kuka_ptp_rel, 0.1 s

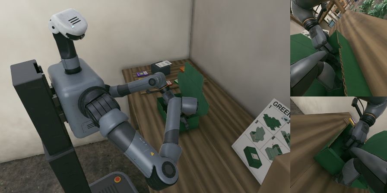R joints 14 55 -27 123 60 -67 -31, 502 -189 850, 18 -17 -97, 29 95 -11, 27, tips 17 26 123, 26 70 125, 6 69 124, -14 66 121. L joints 27 13 -34 102 48 -77 -45, 523 -55 841, 19 -6 -98, 2 100 -5, 37, tips 18 -21 123, 26 -75 125, 6 -74 124, -15 -75 121. Torso joints 636. Base. Camera -69 -776 1613, 41 71 -57, 85 -53 -6

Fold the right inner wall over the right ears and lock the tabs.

R: PTP_REL {A1 0.19, A2 -0.10, A3 -0.18, A4 -0.18, A5 0.00, A6 -0.08, A7 -0.04}
R: GRIP(13.1)
R: SET_thumb({thumb_x -0.2, thumb_y -1.0, thumb_z 0.1})
L: PTP_REL {A1 -0.08, A2 -0.04, A3 0.07, A4 -0.09, A5 0.18, A6 0.13, A7 -0.08}
L: GRIP(39.2)
